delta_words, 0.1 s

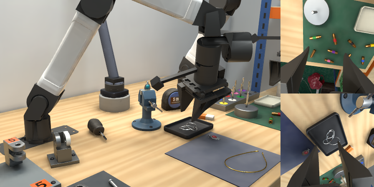R 130 274 774, 4 93 36, -49 -29 82, 44. L 412 215 913, -3 100 0, 74 2 67, 75. Camera 335, 0 28 96, 100 -2 0

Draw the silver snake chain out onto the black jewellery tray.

R left 9 up 41 near 19 tipnear 2 cw 3 tipright 4 open 13
